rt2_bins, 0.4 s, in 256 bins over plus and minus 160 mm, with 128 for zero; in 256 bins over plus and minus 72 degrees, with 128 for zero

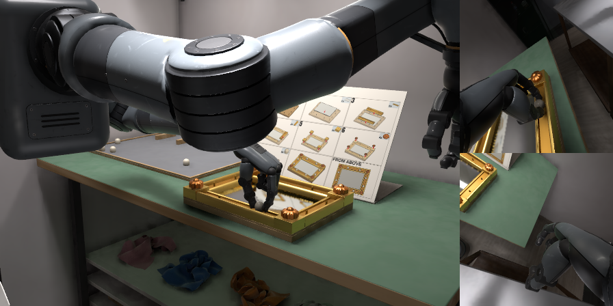R 455 -524 228, -43 -3 -90, 90 8 -43, 28, tips 17 16 108, 27 77 109, 6 44 74, -13 40 66. L 439 -139 53, 0 -1 -100, -53 85 -1, 5, tips 16 -32 123, 25 -61 125, 6 -45 64, -14 -43 57. Base. Camera -112 -860 393, 53 81 -25, 84 -55 1

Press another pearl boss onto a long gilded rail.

0 128 128 128 128 128 128 180 128 128 128 128 128 128 128 128 128 128 128 128 128 128 124 128 128 128 255 128 128 128 128 128 128 128 128 128 128 128 128 128 128 128
